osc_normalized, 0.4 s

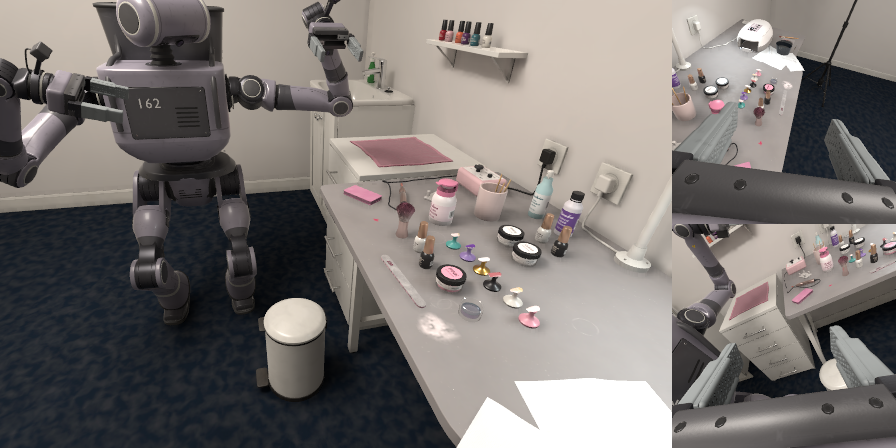R 410 -57 1025, -9 96 -27, 96 1 -27, 94. L 358 465 1127, 92 13 -37, 13 -99 0, 94. Camera 1355 181 1229, -83 24 -50, 26 97 4

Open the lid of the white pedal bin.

[-0.002, 0.000, -0.169, 0.000, 0.000, 0.000, -1.00, -0.002, -0.001, -0.169, 0.000, 0.000, 0.000, -1.00]
